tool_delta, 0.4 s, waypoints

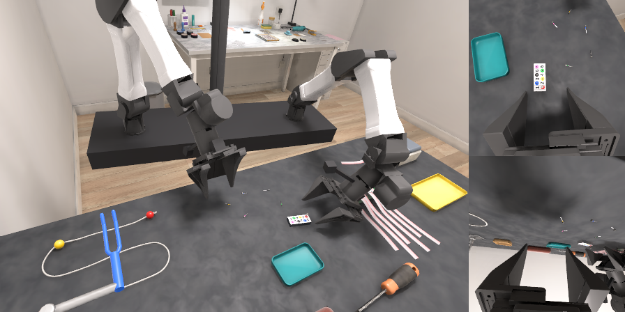R 4 475 447, 43 67 -60, 81 0 58, 73. L 261 517 433, -54 84 -10, -25 -5 97, 75. Camera 548, 6 63 77, 100 -9 0

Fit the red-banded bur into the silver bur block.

R500500500 L493499438501500500500
